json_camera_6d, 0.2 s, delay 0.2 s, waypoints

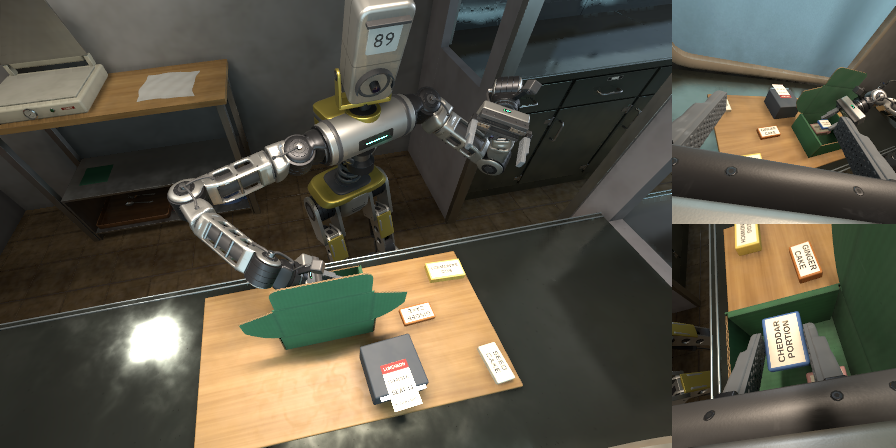R 11 157 765, 76 30 57, 16 77 -62, 39. L 361 -164 719, -35 85 -40, -93 -35 7, 110. Base. Camera 1731, -4 -63 -78
{"right": {"position": [0.011, 0.157, 0.765], "rotation": [0.624, -0.569, -0.536, 0.163, 0.765, -0.622], "gripper": 0.039}, "left": {"position": [0.361, -0.164, 0.719], "rotation": [0.086, -0.400, -0.912, -0.933, -0.353, 0.067], "gripper": 0.110}, "base": [0.000, 0.000, 0.000]}

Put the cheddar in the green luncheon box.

{"right": {"position": [0.026, 0.158, 0.766], "rotation": [0.629, -0.580, -0.518, 0.189, 0.760, -0.622], "gripper": 0.038}, "left": {"position": [0.361, -0.165, 0.719], "rotation": [0.085, -0.401, -0.912, -0.933, -0.353, 0.068], "gripper": 0.110}, "base": [0.000, 0.000, 0.000]}
